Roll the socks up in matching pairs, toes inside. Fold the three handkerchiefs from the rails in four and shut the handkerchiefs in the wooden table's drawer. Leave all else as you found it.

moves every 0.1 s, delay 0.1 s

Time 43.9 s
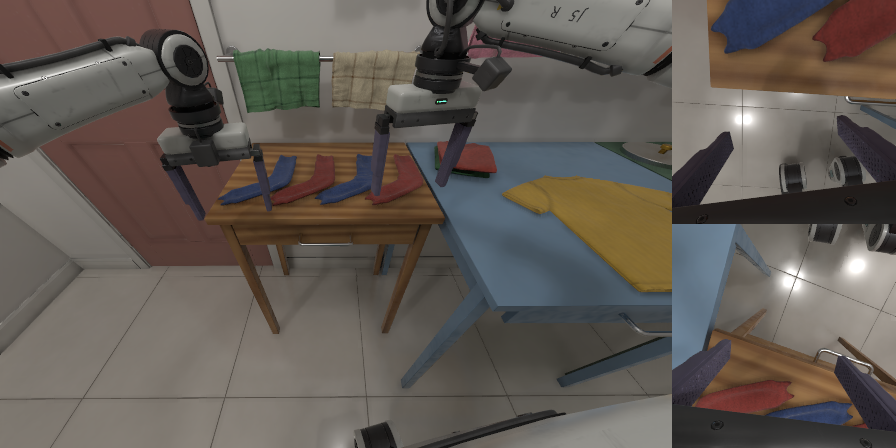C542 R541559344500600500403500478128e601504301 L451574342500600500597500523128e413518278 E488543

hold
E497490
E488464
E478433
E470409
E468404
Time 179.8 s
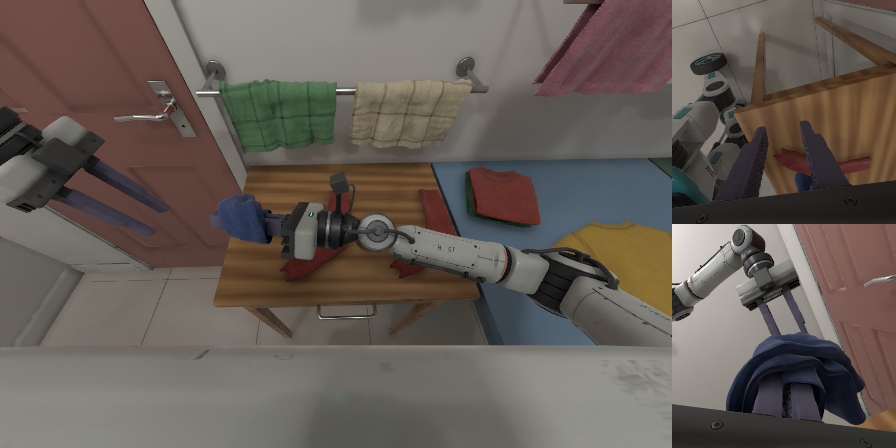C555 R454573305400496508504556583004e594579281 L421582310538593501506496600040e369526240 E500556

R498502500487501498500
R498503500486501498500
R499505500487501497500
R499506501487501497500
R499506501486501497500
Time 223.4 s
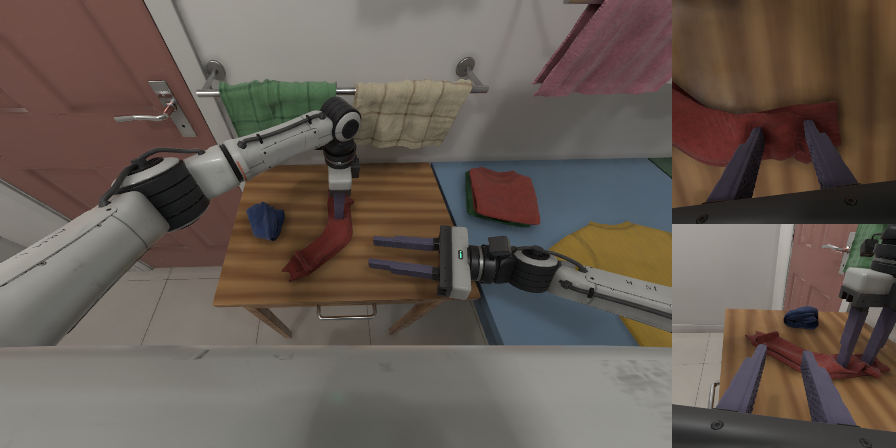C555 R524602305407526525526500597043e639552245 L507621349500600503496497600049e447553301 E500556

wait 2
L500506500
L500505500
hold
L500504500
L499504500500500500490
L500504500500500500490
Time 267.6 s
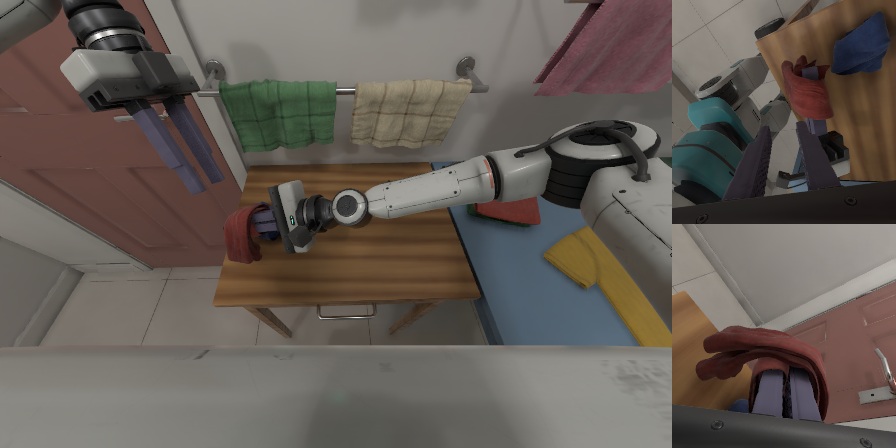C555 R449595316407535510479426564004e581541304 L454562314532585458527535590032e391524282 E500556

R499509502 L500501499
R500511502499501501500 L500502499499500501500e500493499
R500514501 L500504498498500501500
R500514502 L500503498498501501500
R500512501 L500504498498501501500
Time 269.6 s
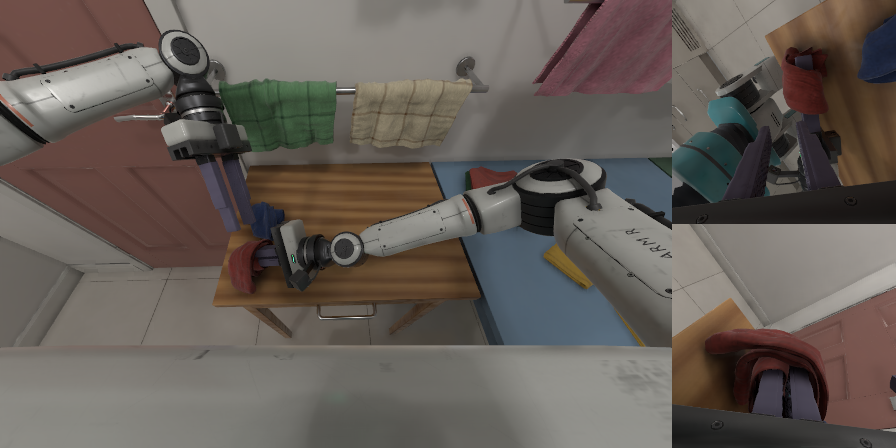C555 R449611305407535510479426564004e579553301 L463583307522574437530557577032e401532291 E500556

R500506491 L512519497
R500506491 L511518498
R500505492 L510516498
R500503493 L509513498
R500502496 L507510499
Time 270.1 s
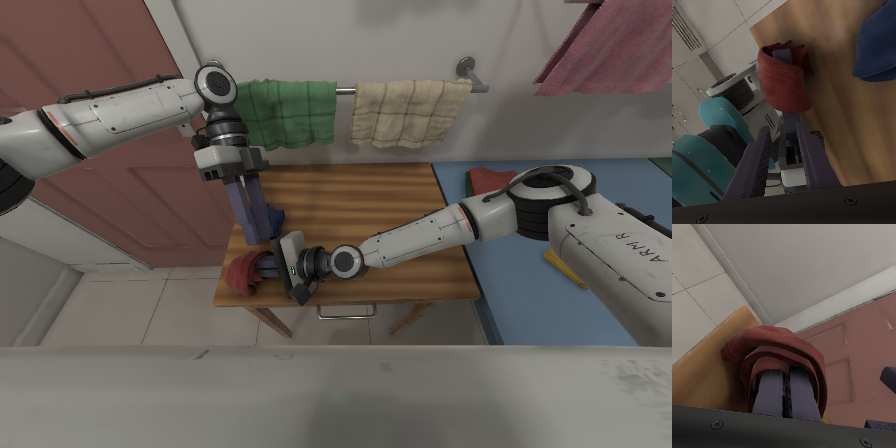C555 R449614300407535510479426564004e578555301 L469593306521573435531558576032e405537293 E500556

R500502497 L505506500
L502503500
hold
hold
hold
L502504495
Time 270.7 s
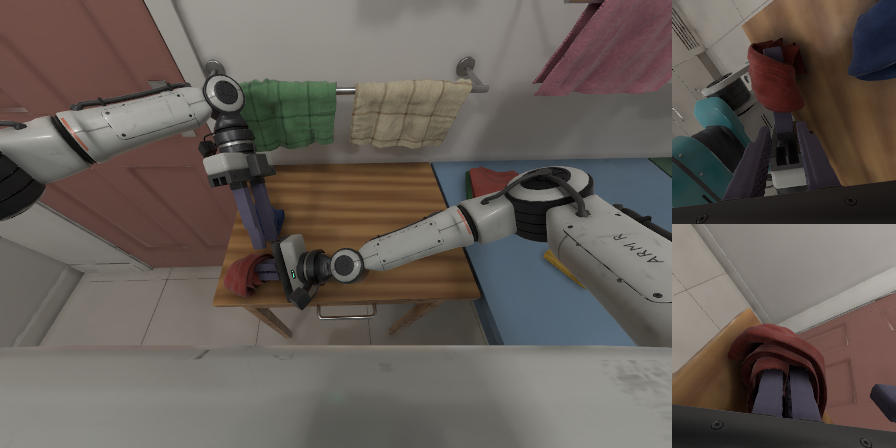C555 R449615299407535510479426564004e578556301 L470595306521573436530558576032e406538293 E500556

L503509491
L504514487e496503497
L505516484
L505516483
L505515485
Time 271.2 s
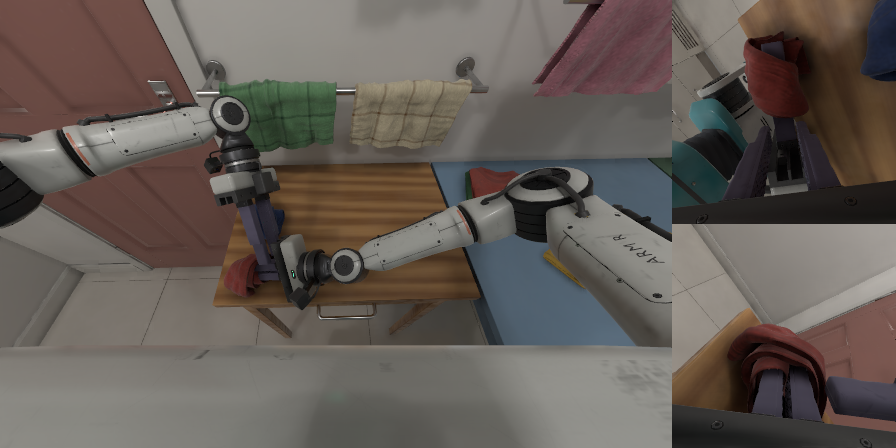C555 R449615299407535510479426564004e578556301 L473602299521573436531558576032e404540292 E500556

L504514488
L503512490
L502510492
L501508495
L500506497
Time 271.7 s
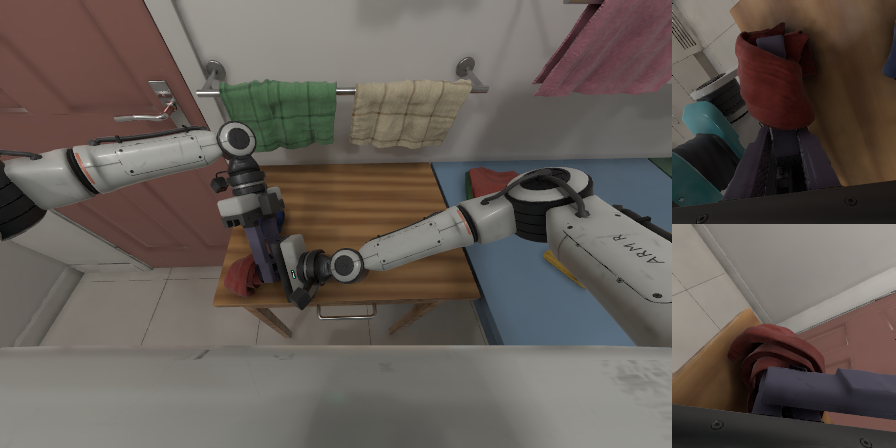C555 R449615299407535510479426564004e578556301 L474608294521573436530558576032e403544290 E500556

L498505499
L496504499
L496503499500500501497
L496502500
L497501500500500500500
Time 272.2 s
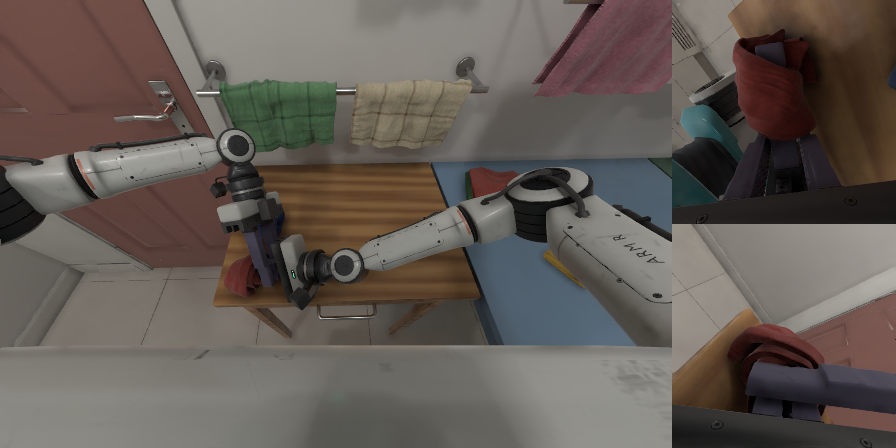C555 R449615299407535510479426564004e578556301 L473611293521574436530558576032e402545290 E500556

hold
hold
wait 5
R500500500500500500510
R500500500500500500509
hold
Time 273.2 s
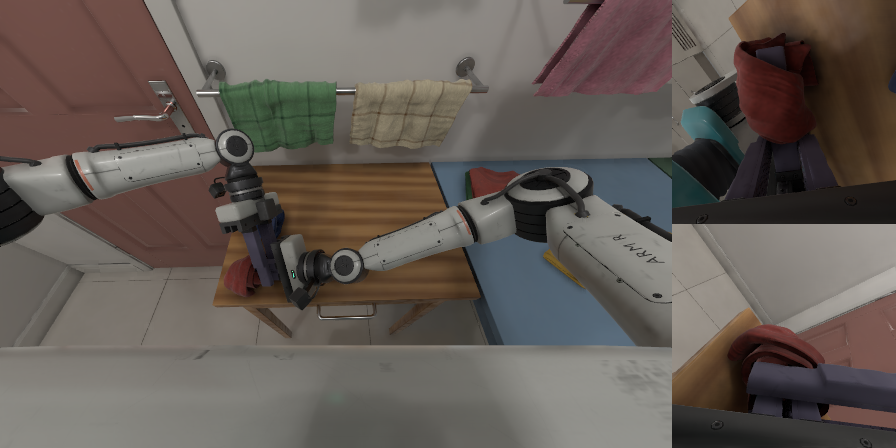C555 R449615299407535510479426564004e578556301 L472611293521573436530558576029e402545289 E500556

hold
R500500500500500500497
R500500500500500500493
hold
R500500500500500500508
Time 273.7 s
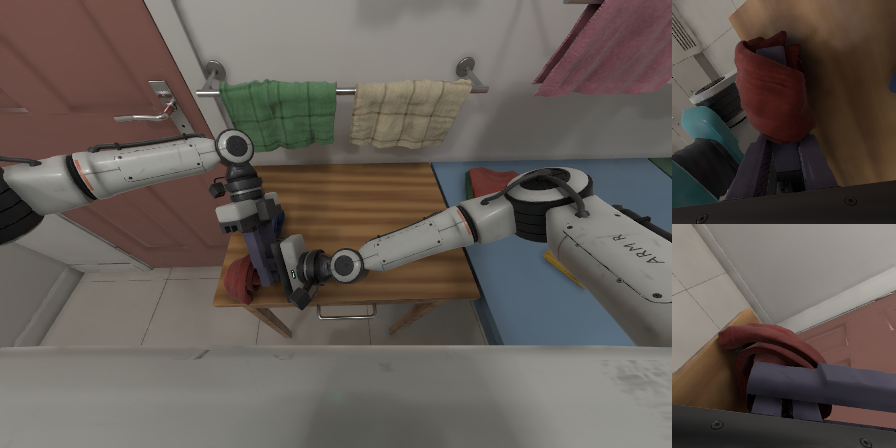C555 R449615299407535510479426564005e578556301 L472611293521573436530558576029e402545289 E500556

hold
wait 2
R502499500
R504498499
R507497499
R510497499
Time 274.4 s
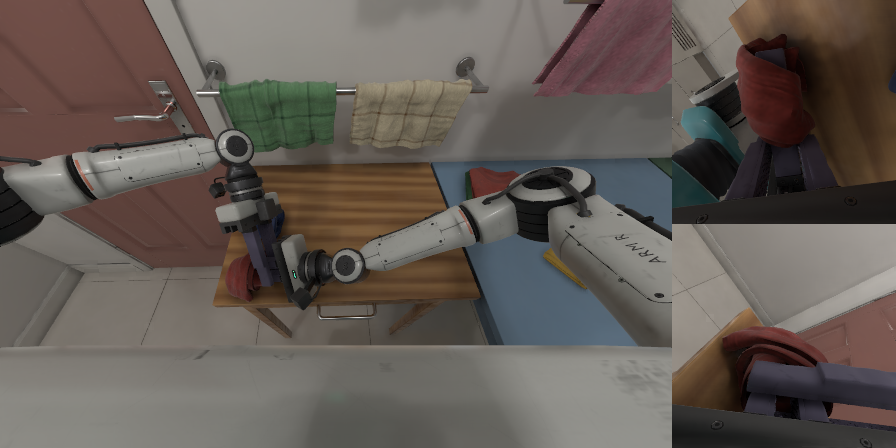C555 R450614299407535510479426564013e579556301 L472611293521573436530558576029e402545289 E500556

R512496499
R513495499
R515494499 L499500500
R517494498
R517494498
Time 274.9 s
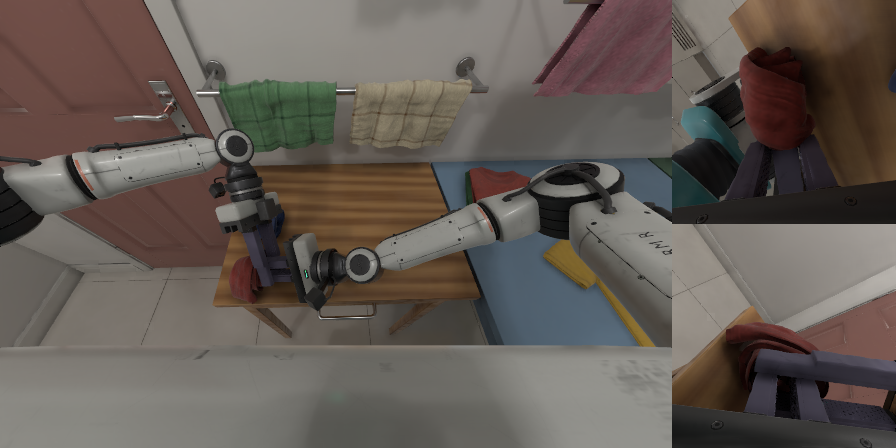C555 R456612298407535510479426564013e585553300 L472611293521573436530558576029e402545289 E500556

R517494498
R517493498
R518493498
R519493498
R519492498
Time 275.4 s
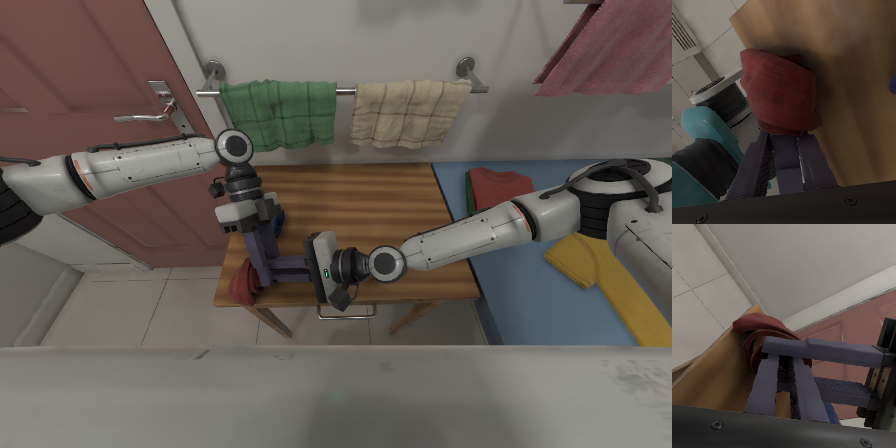C555 R466608297407535510479426564013e595550298 L472611293521573436530558576029e401545289 E500556

R519492497
R518493497
R518493498
R517493498
R512495498
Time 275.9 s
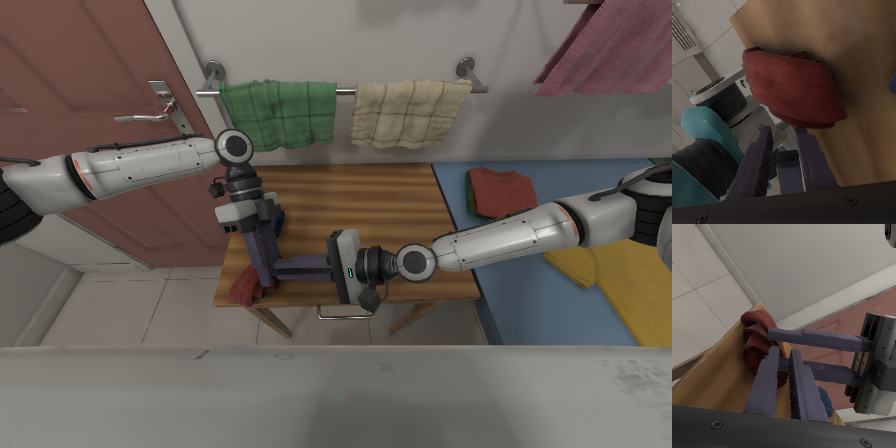C555 R477604296407535510479426564013e606547293 L472611293521573436530558576029e401545289 E500556

hold
R500500500
hold
hold
R501500500 L500498501
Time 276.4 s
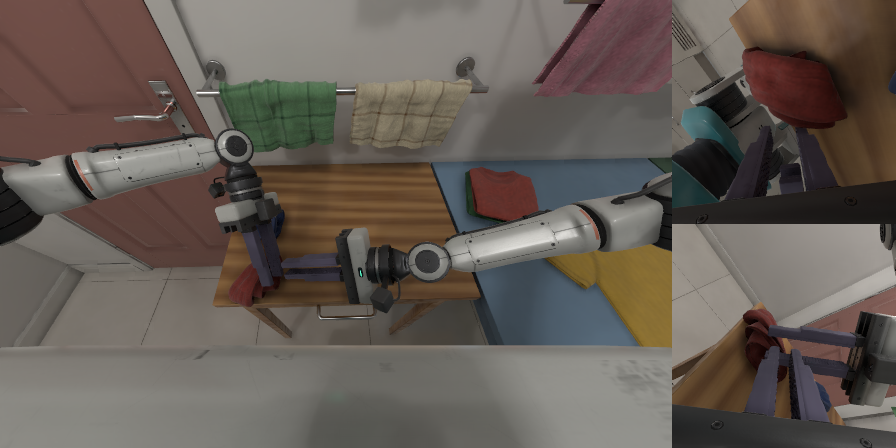C555 R480603296407535510479426564013e610546291 L472611293521573436530558576029e401545289 E500556

R503499500 L499496504
R506498499 L498492507
R508497498 L498488509
R510496498 L497484511
R511496499 L496483512500500500505
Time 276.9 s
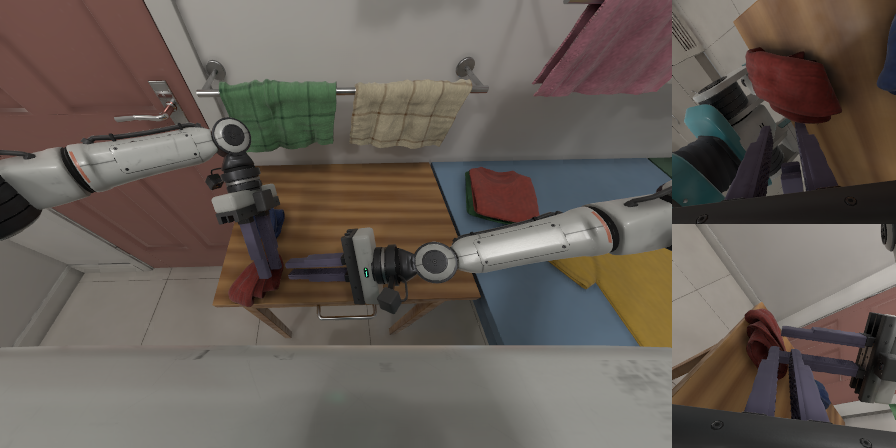C555 R482602295407535510479426564013e612546289 L471607296521573436530558576029e402544290 E500556

R511495499 L496484511501502500500
R511496500498500500500 L496487509502504499512
R511496501497501500500 L496489507505508498500
R510496501496503500503 L495490506507512498507
R510496501495503500500 L494491506508514497500
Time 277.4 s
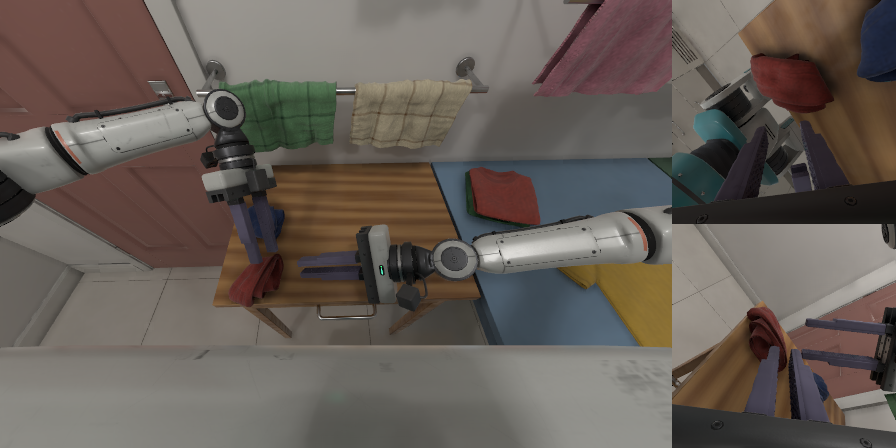C555 R489600295407536510480428567013e619544284 L469599301517577438538553576047e403540291 E500556

R510496502495503500504 L494491506508515497506
R510497502495503500500 L494492505508515497500
R509497501495503500504 L495493505509515497508e498488500
R509497501495502500500 L494494504509514497500
R509497502495502500500 L494494504508514497506
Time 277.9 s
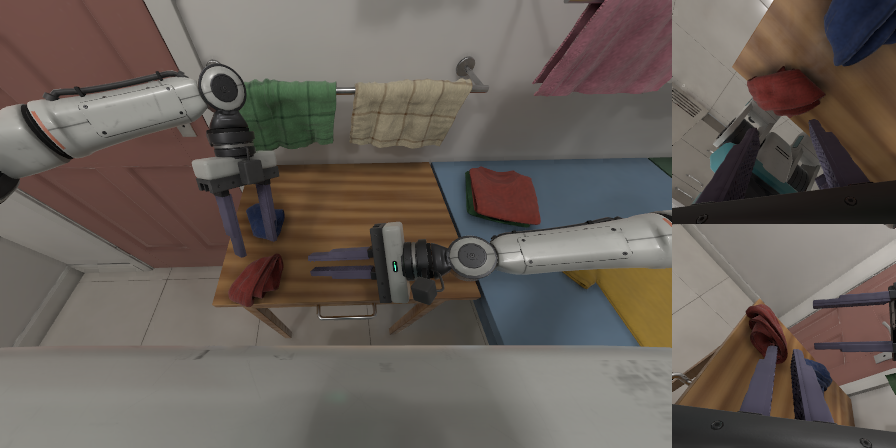C555 R494598296408537512484435574018e623541280 L466594304505585448561538569062e403534292 E500556

R508496502495503500500 L495495504508514497500
R507497502495503500503 L495496503509514497509
R507498502496503500500 L495497502508515497500
R507497502496502500500 L495498502508515497510
R507497502496502500500 L496499502508514496500
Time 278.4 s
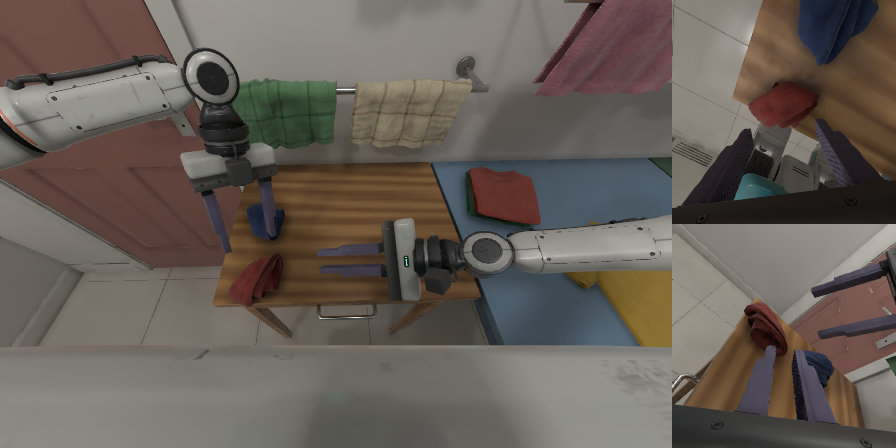C555 R498596297409538514488442581021e627539276 L463592306498593462580524554085e401531291 E500556

R506498502497502500504 L496499501508514496509
R505498502497502500500 L495498500508514497500
R506498503497502500500 L496498499509514497510
R505498503497502500500 L496499499509515497500
R504498503497502500503 L496499499508515497510
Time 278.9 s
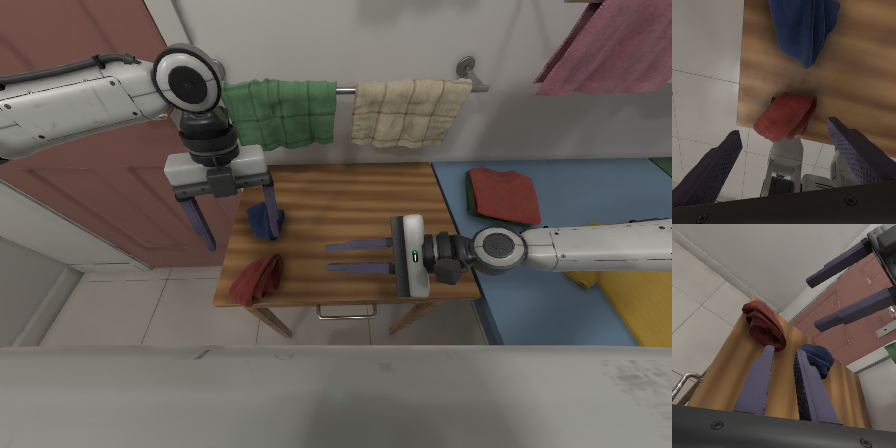C555 R502595299409539514491447585025e629537274 L461591306496598479594511533106e396530287 E500556

R504498503496502500500 L496499499508514497500
R504498503496502500500 L496499498508514497507
R504498503497502500500 L497500497508513497500
R503498503498501500500 L497500497507511497503
R502499503498501500500 L498500498505509498500
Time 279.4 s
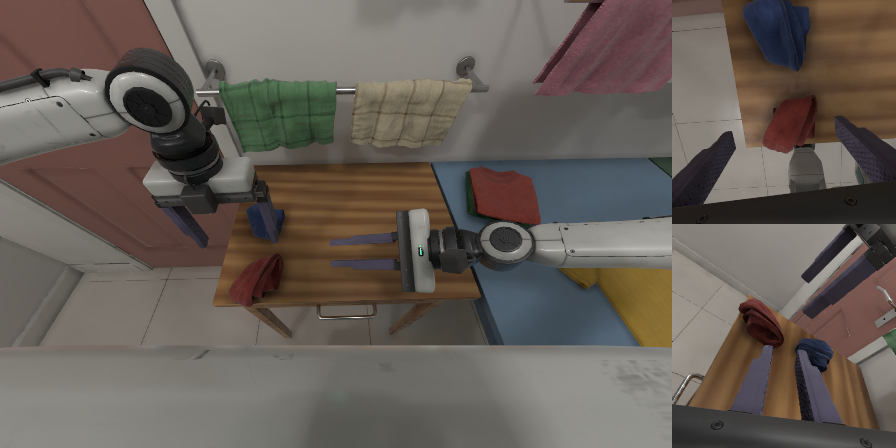C555 R504593300410540515494453588028e630535272 L459591305498600496600502509126e390530282 E500556

L499500499503507499500
L499500499
L499500499501501500500
L500500500
hold
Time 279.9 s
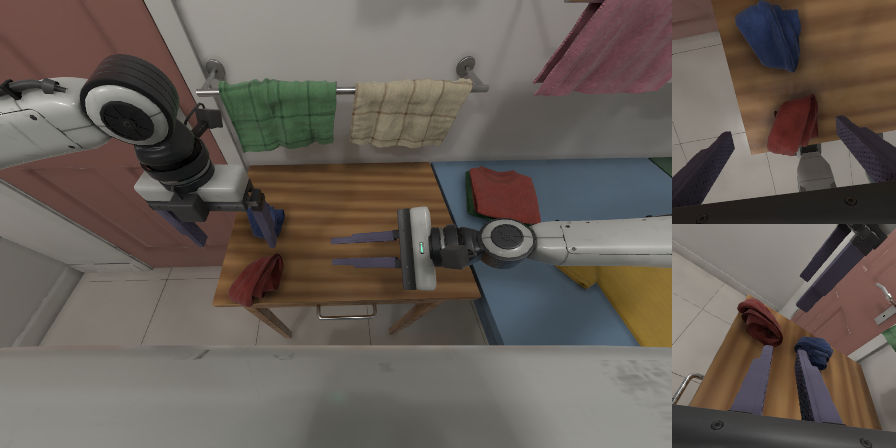C555 R504593301410540515495454589028e631534272 L458591304500600501600500500126e388530279 E500556

hold
L500500499499498500500e499495500
L500500499500496500500e499496499
L500501499500493500500
L500502498500490500500
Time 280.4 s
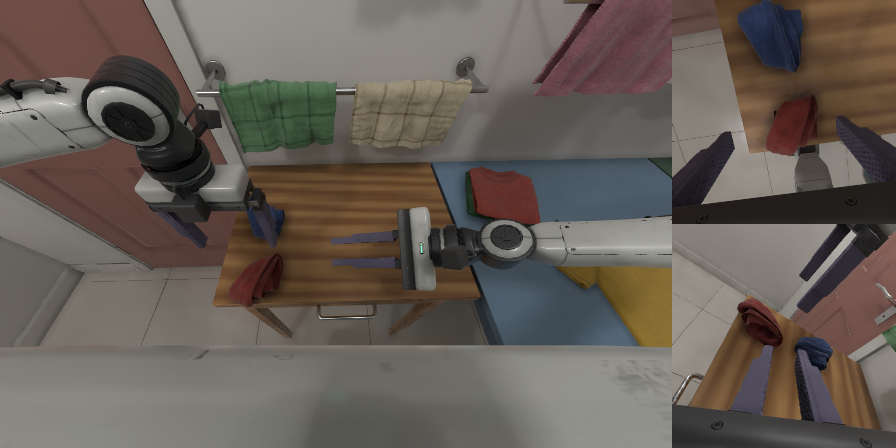C555 R504594301410540515494454589028e631534272 L458591304500600500600500504126e388529279 E500556

L499503497500488500500
L499504497500485500500
L500505497500483500500
L500505497500483500500
L500505496500484500500
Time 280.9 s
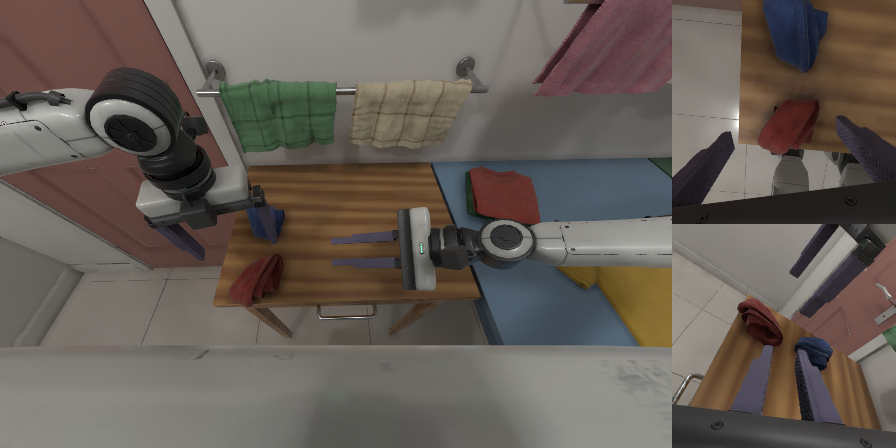C555 R504594301410540515494454589028e631535272 L458593302499600500595500531126e387530278 E500556

L500505496500484499500
L500506496500484499500
L500507496500484500500
L500507496500483500500
L500507496500483500500
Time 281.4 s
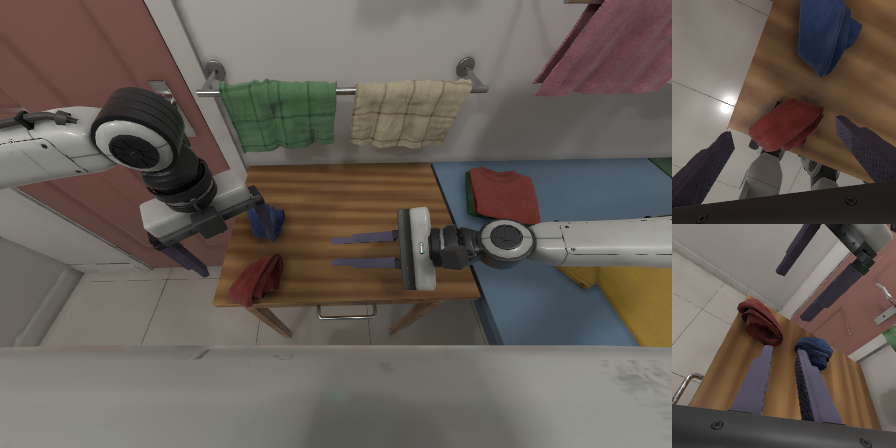C555 R504594301410540515494454589028e631535272 L458596300500600500581500559126e386532277 E500556

L499507496499484500500
L500507496499484500500
L500508496500484500500e500501499
L500508496500484500500e498501498
L499508495500485500500e499502498
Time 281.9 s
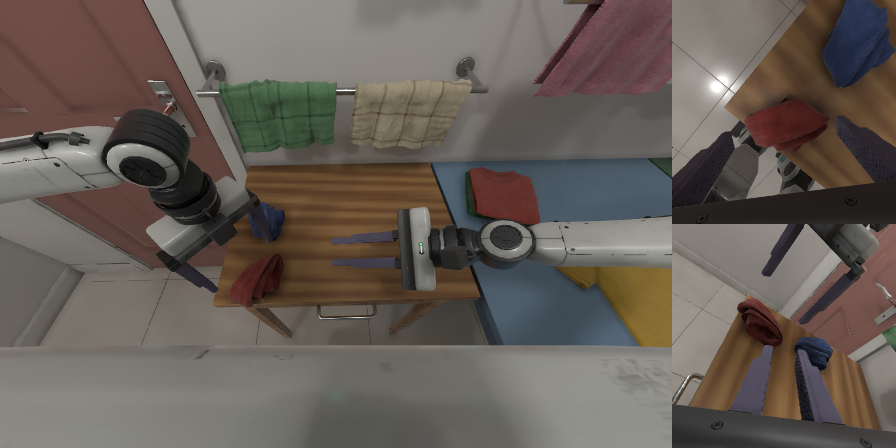C555 R504594301410540515494454589028e631535272 L458601298500600499559501581126e386534277 E500556

L500509495500486500500
L500510494500486500500
L500512494500486500500
L500512496500487500500
L500513497500489500500
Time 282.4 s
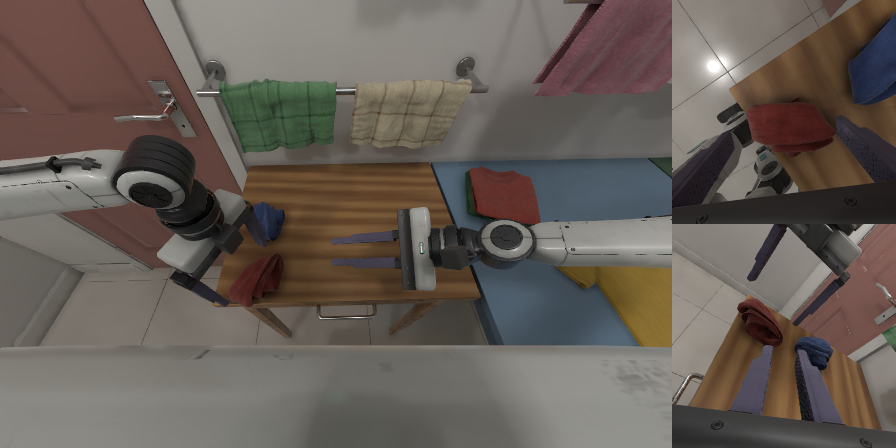C555 R504594301410540515494454589028e631535272 L458606295500600499534501594126e385536276 E500556

L500514499500493500500
L500515499500497500500
L500516500
L500518500
L500518500
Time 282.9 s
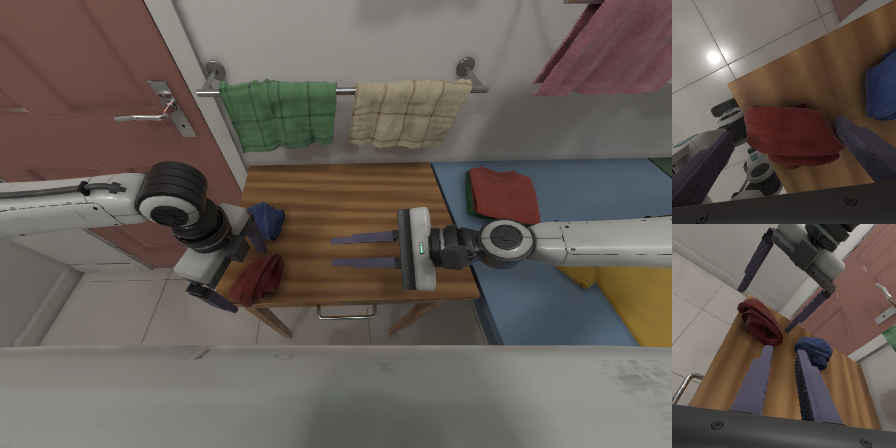C555 R504594301410540515494454589028e631535272 L458614295500600499525501597126e385540275 E500556

L500516500
L500512500
L500509500
L500506500
hold
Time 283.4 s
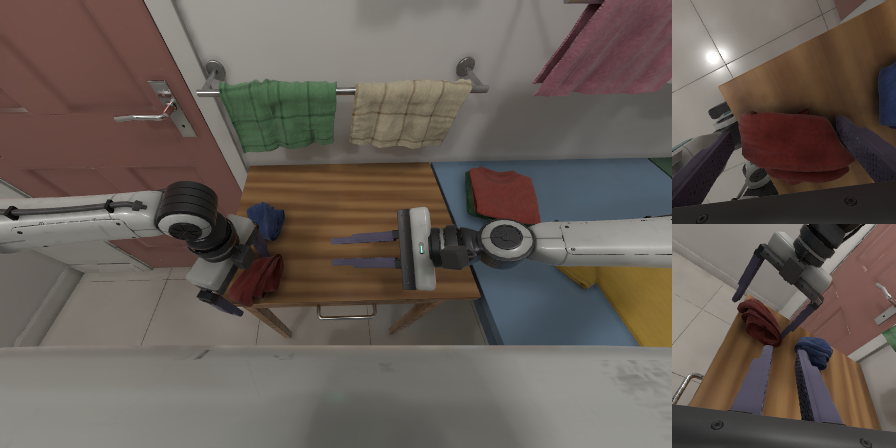C555 R504594301410540515494454589028e631535272 L458622295500600499526501597126e386543275 E500556

hold
L500499500500500500492
L501499502
L501500505500500500482
L501500506
L502500506500500500473
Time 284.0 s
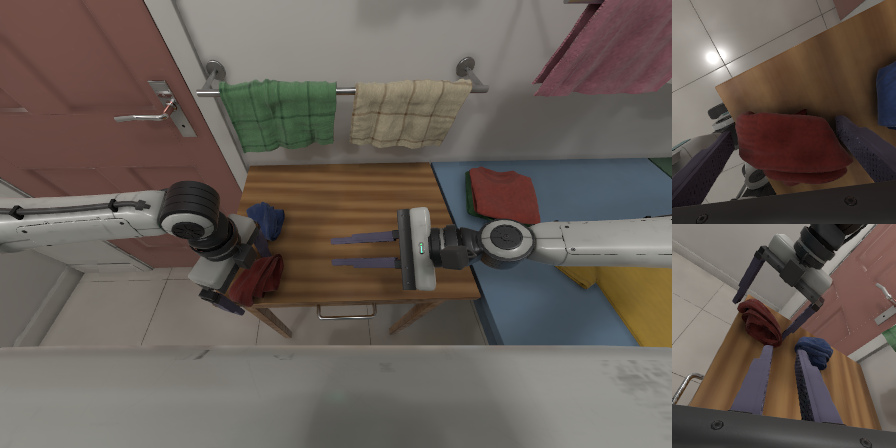C555 R504594301410540515494454589028e631535272 L458622295500600499526501597125e386544275 E500556

L502500506
L502500506500500500490e502496504
L502500506
L502500506500500500490
L501500506
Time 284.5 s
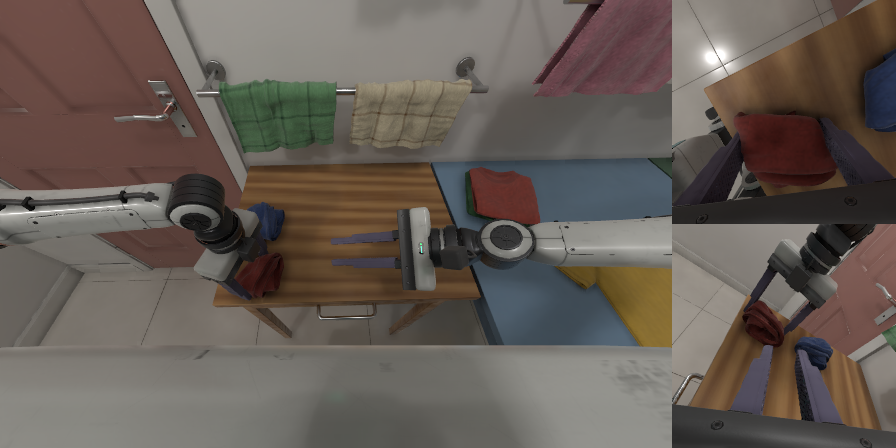C555 R504594301410540515494454589028e631535272 L459622299500600499526501597088e388543277 E500556

L501500506501500500490
L502500506
L502500505500500500497
L501500503
hold
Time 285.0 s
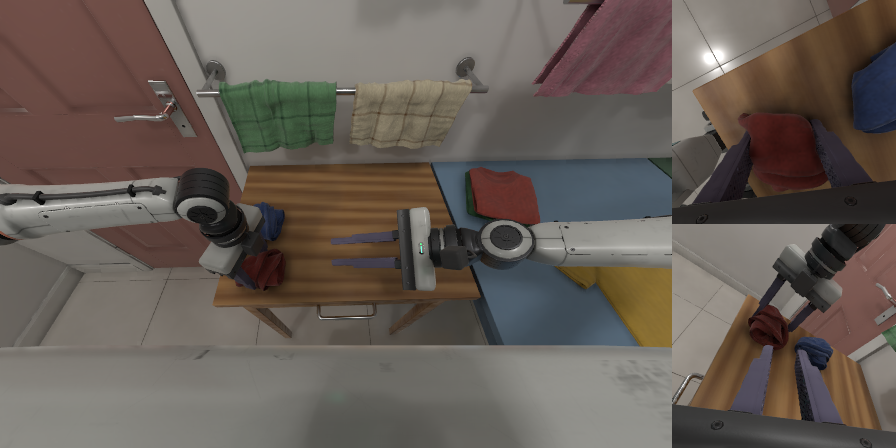C555 R504594301410540515494454589028e631535272 L460622302500600499526501597065e389543279 E500556

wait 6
L500500500500500500508
L500500499500500500515
hold
L499500499500500500522
L499500499
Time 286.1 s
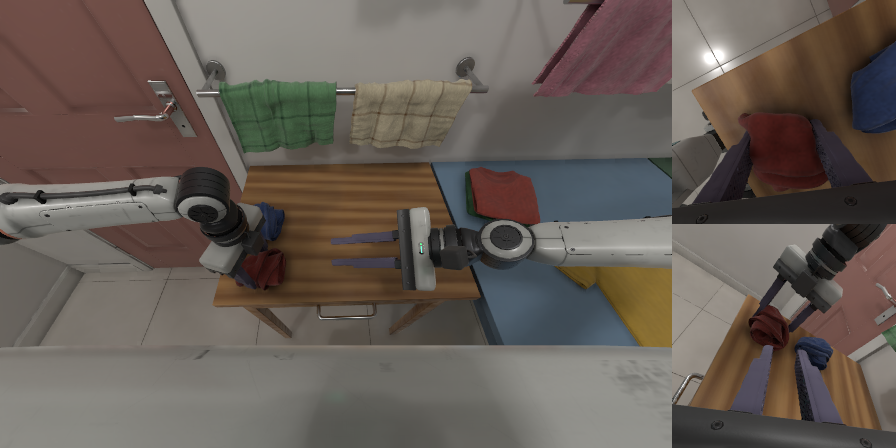C555 R504594301410540515494454589028e631535272 L460622302500600499526501597065e389543279 E500556

L500500499
hold
hold
L500497499
L500493499
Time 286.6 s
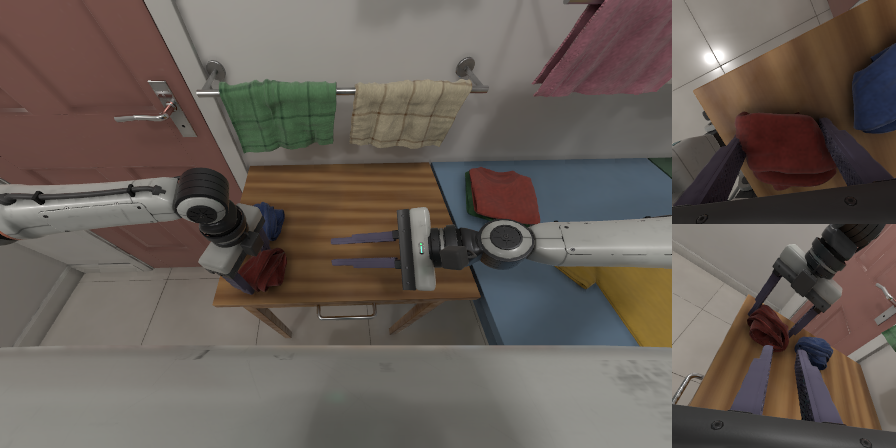C555 R504594301410540515494454589028e631535272 L459622301500600499526501597087e389543278 E500556

L500486500
L500478500
L500470500
L500464500
L500460500
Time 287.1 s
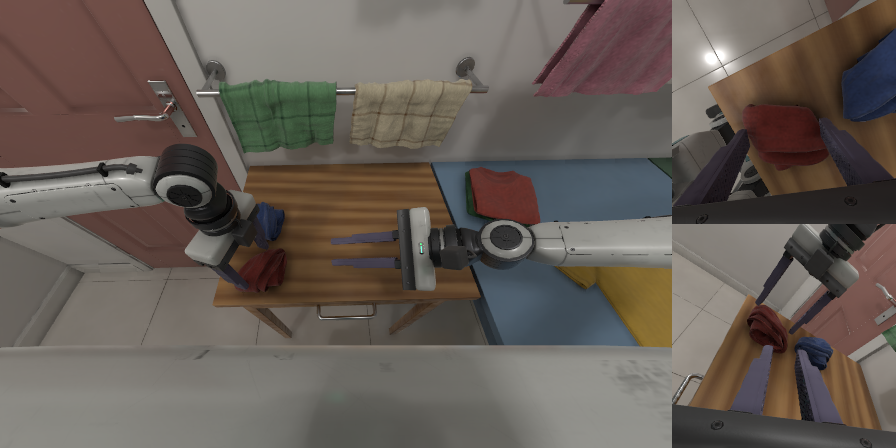C555 R504594301410540515494454589028e631535272 L460610301500600500526500597087e388539278 E500556

L499460500
L499475500e500487501
L500492500e500492501
hold
R500500500499500500500
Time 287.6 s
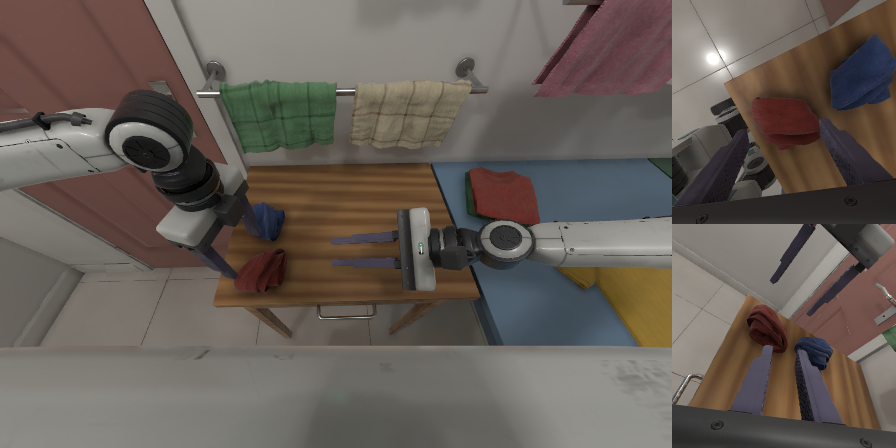C555 R504594301410540515494454589028e631535272 L459597301500600500526500597087e388532279 E500556

hold
hold
B499500500
B491500500
B478500500
B463500500
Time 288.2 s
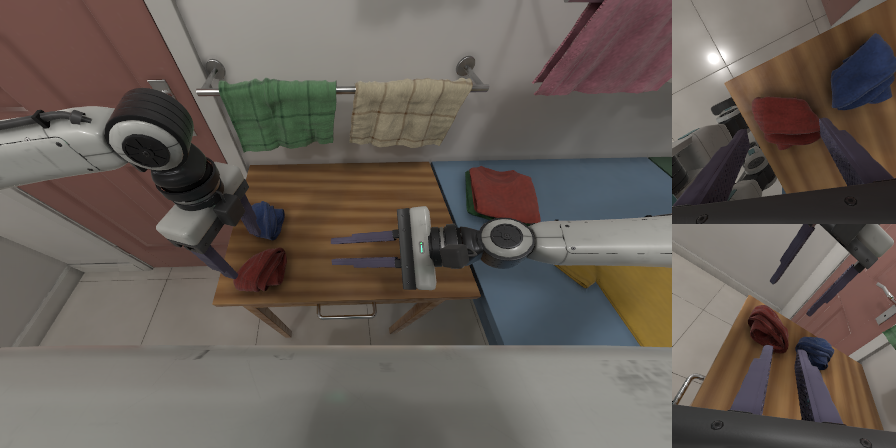C555 R504594301410541515494455589028e631534271 L459597301500600499526501597087e388532278 E500556

B451500500
B445500500
B445500500
B450500500
B460500500
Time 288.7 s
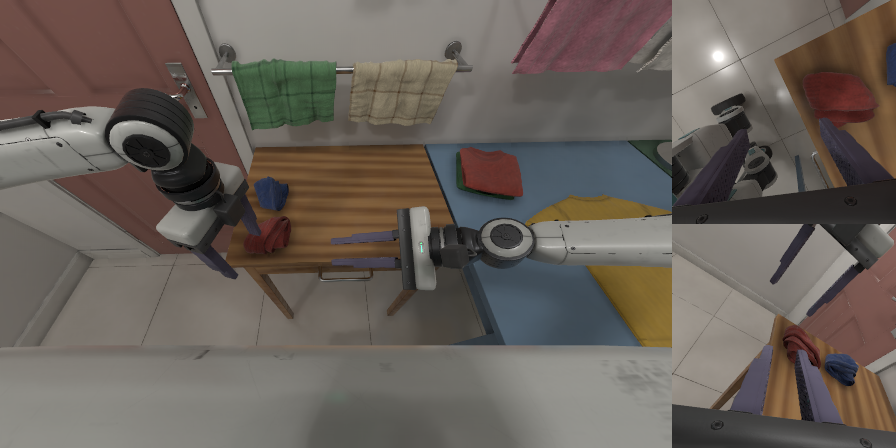C555 R504593301410540515494455589028e631534272 L459597301500600499526501597087e388532279 E500556

B474500500
hold
hold
hold
hold
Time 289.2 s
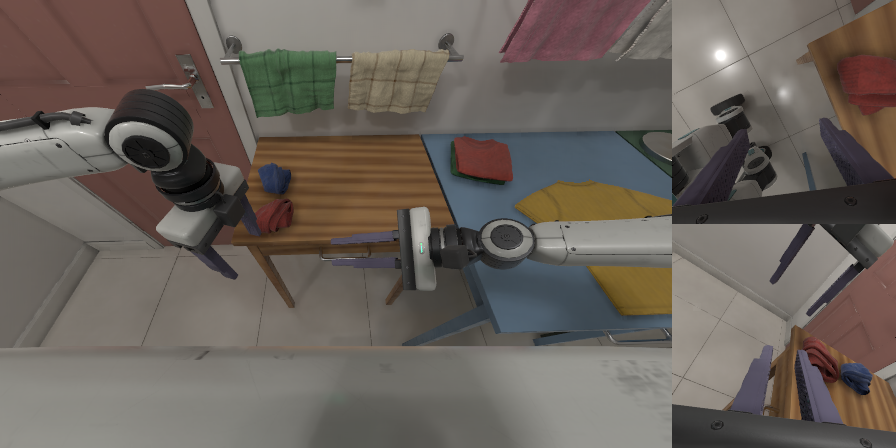C555 R504593301410540515495455589028e631534272 L459597301500600500526500597087e388532279 E500556

R500499499
hold
hold
hold
R500500500502499500500 L501500502501502499500
